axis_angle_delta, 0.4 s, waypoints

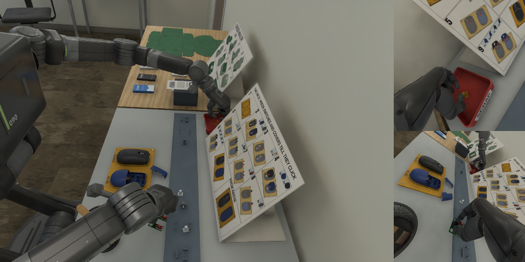R 468 -208 878, 0 0 -100, 37 93 0, 2, tips 15 34 124, 16 57 125, 7 45 63, -10 43 56, -22 41 51. L 682 275 830, 5 -3 -100, -91 41 -6, 5, tips 17 -32 106, 18 -61 108, 6 -43 74, -10 -41 66, -22 -40 58. Base. Camera 525 -576 1493, 6 76 -65, 100 -2 7

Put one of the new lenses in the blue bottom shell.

right position: 0.0 0.0 0.0; rotation: -0.46 0.88 -0.15 0.1; gripper: 0.0; thumb: 0.0 0.8 -0.3; index: 0.1 -0.9 -0.3; middle: 0.0 0.0 0.0; ring: 0.0 0.0 0.0; little: 0.0 0.0 0.0
left position: -1.2 0.0 2.5; rotation: -0.02 0.08 1.00 1.0; thumb: 0.0 0.0 0.0; index: 0.0 0.0 0.0; middle: 0.0 0.0 0.0; ring: 0.0 0.0 0.0; little: 0.0 0.0 0.1
base: 0.0 0.0 0.0
